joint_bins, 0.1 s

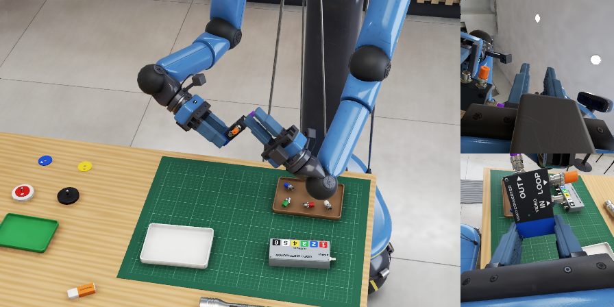R joints 14 12 94 62 -100 78, 529 -125 169, 15 86 -49, 93 4 36, 47. L joints -9 34 33 127 -104 -27, 560 -34 278, -10 -77 64, -6 64 76, 24. Torso joints 716. Camera 1842 379 1413, -69 -26 -68, -32 95 -3

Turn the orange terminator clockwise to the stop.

121 138 116 108 124 120 101 128 128 127 128 128 128 66 128
